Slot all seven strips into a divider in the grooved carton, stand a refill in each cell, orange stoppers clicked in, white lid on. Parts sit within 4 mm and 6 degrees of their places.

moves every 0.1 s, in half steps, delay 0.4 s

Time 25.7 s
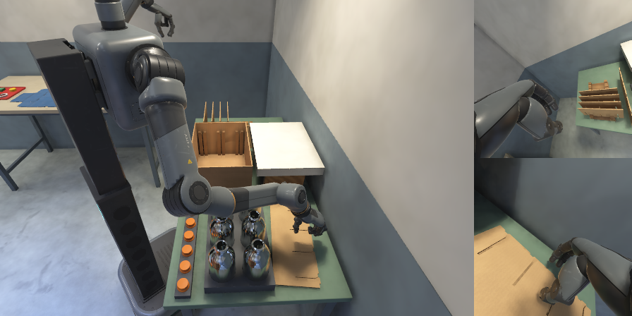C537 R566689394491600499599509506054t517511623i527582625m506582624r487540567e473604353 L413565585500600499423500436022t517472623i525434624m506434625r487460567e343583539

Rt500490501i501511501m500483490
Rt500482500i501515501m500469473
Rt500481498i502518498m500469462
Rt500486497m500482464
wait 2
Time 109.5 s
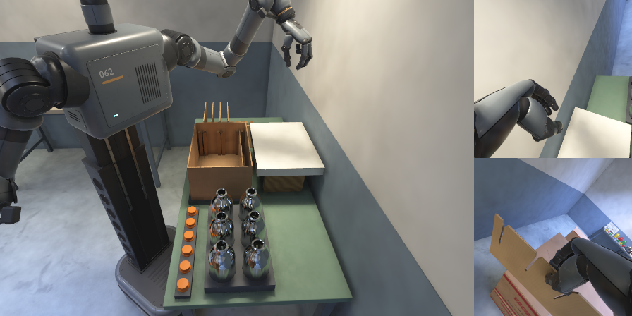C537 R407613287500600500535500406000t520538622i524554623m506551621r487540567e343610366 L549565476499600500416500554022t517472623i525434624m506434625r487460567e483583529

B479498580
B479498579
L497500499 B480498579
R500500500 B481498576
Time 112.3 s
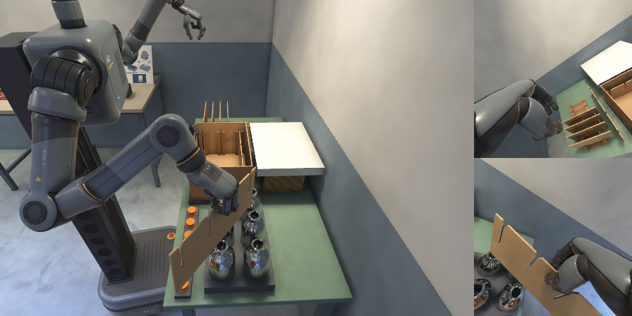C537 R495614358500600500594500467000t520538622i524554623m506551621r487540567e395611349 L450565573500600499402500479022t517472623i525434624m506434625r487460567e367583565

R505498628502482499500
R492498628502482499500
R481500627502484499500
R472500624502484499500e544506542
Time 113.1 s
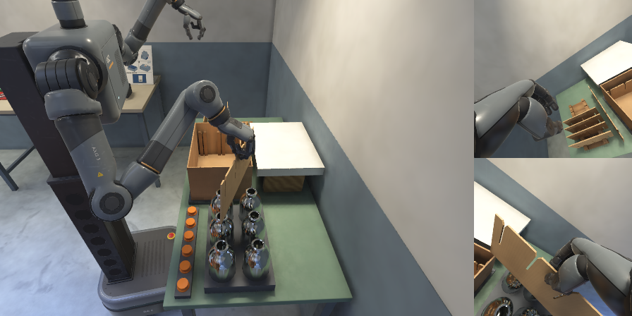C537 R504614412500600499600500493000t520538622i524554623m506551621r487540567e425614360 L450565573500600499402500479022t517472623i525434624m506434625r487460567e367583565

R465498623501480502500
R465498625503480501500e534494573
R467500624503478501500e532490572
R467500622502478499500e531486570
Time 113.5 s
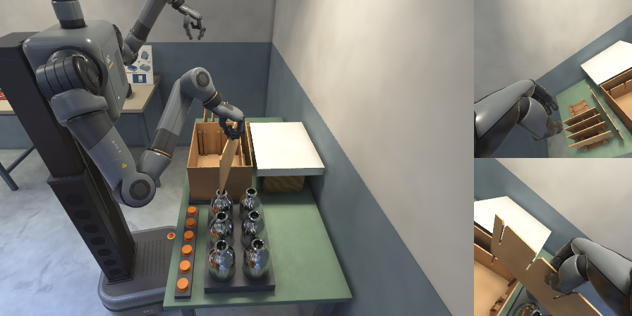C537 R496614439501600500600499505000t520538622i524554623m506551621r487540567e434616372 L450565573500600499402500479022t517472623i525434624m506434625r487460567e367583565

R468502607504480492500e537478544
R473506586507484485500e529482522
R485510548509490484500e504498505
R493508517509496484500e487510492
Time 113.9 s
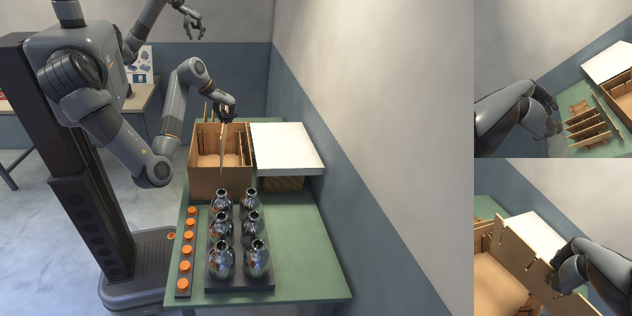C537 R489613466500600499598500520000t520538622i524554623m506551621r487540567e442614388 L450565574500600499402500479022t517472623i525434624m506434625r487460567e367583565

R498506501e486508490
hold
hold
hold
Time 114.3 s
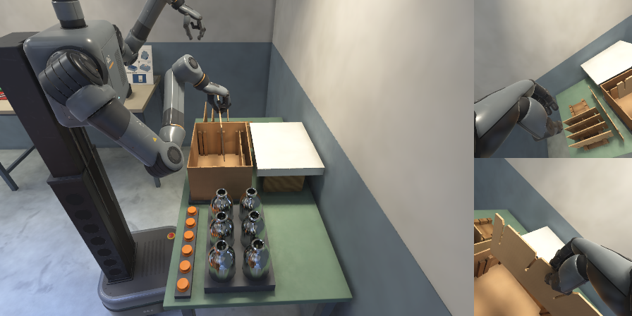C537 R484615485509600503595491531000t520538622i524554623m506551621r487540567e447611395 L450565574500600499402500479022t517472623i525434624m506434625r487460567e367583565

R501498502501496504500
R501498502501494508500
R501502504499490515500
R500510506500490517500
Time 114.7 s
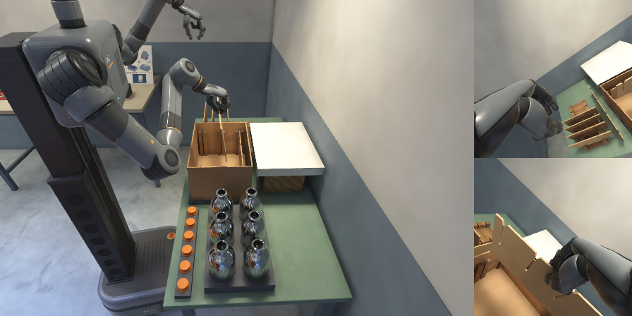C537 R483615485513599505594486531000t520538622i524554623m506551621r487540567e445612394 L450565573500600499402500479022t517472623i525434624m506434625r487460567e367583565

R500532506500494511500
R501550502499502504500
R500550500500512500500
R499538498502518499500
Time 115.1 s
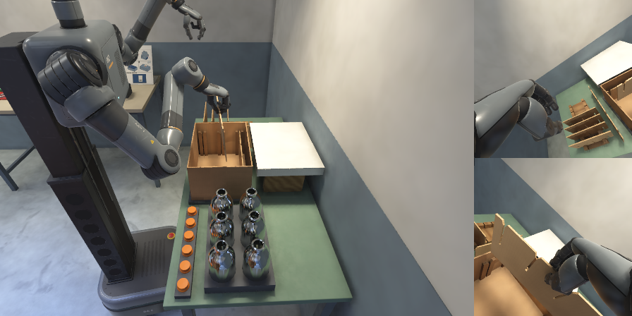C537 R483616486507600505593492536000t520538622i524554623m506551621r487540567e445612395 L450565573500600499402500479022t517472623i525434624m506434625r487460567e367583565

R498526501502516499500e498502501
R500518500500512500500e508496497
R502510499e506496498
Re502498499
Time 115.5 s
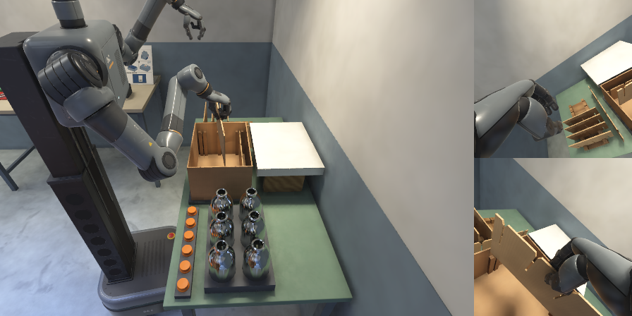C537 R483624486502600505594497534000t520538622i524554623m506551621r487540567e443614394 L450565574500600499402500479022t517472623i525434624m506434625r487460567e367583565

hold
hold
hold
R499516498
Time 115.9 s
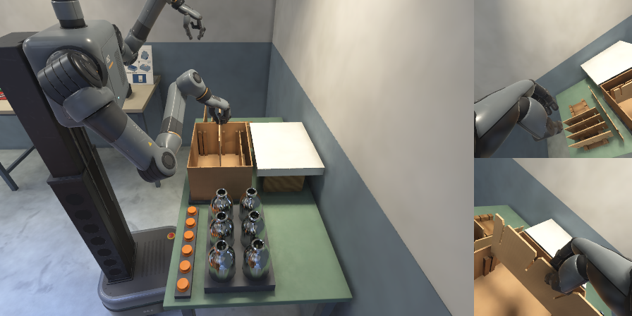C537 R483629486502600505597497526000t520538622i524554623m506551621r487540567e443614394 L450565574500600499402500479022t517472623i525434624m506434625r487460567e367583565

R497534499498502501500
R497544499
R498552501
R500572500
R500590500
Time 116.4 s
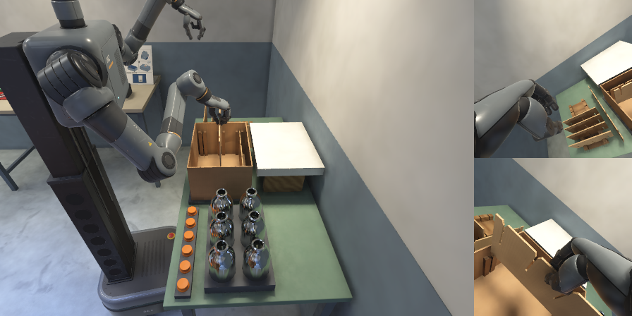C537 R483630486502600506597497526000t520538622i524554623m506551621r487540567e442614393 L450565574500600499402500479022t517472623i525434624m506434625r487460567e367583565

R499602498e486508484
R499602498e489506487
R499590498
R500570500
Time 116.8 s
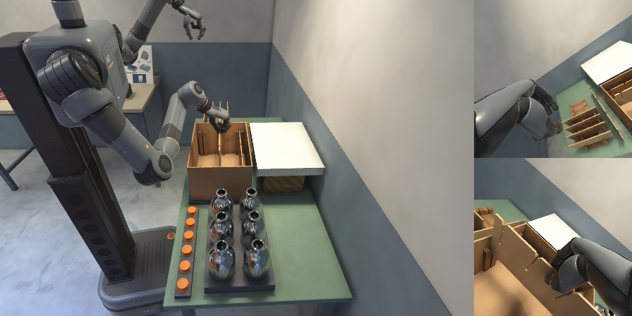C537 R483642487502600504597497525000t520538622i524554623m506551621r487540567e439616391 L450565574500600499402500479022t517472623i525434624m506434625r487460567e367583565

R498548501
R497534499
R500516500
hold
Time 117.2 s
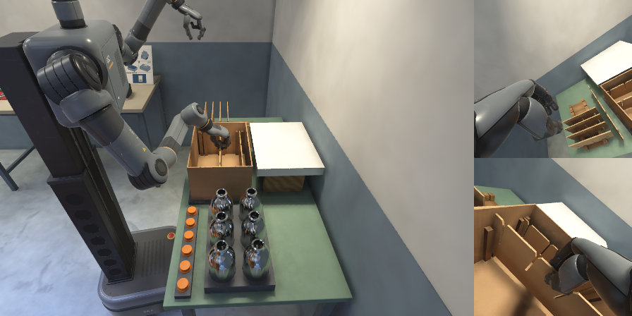C537 R483663486502600504597497525000t520538622i524554623m506551621r487540567e436618390 L450565573500600499402500479022t517472623i525434624m506434625r487460567e367583565

R499502498
hold
R500502500
R500500500
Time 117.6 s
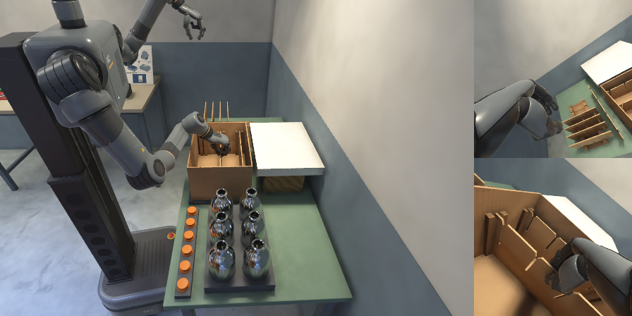C537 R483671486502600505597497525000t520538622i524554623m506551621r487540567e435618390 L450565574500600499402500479022t517472623i525434624m506434625r487460567e367583565

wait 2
Rt497494500i501506500m500509503
Rt497491499
Rt496488499m500509503
Rt498494500i501508501m500509502
Rt499500502i500505502m500505501
